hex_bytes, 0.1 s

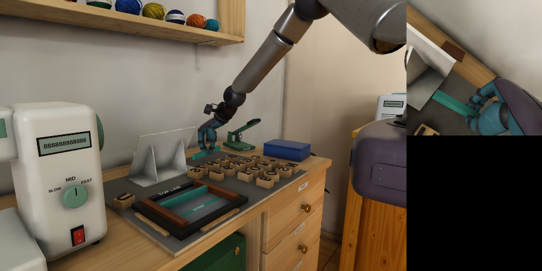R 13 246 913, 0 100 0, -71 -1 70, 8, tips 15 34 124, 24 56 126, 6 57 125, -10 40 61, -21 40 55. Base. Camera 1062, 0 20 98, 100 1 0

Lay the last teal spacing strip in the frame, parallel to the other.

896716800800800800FFF800800800800800800800800800800800800800800800800800800
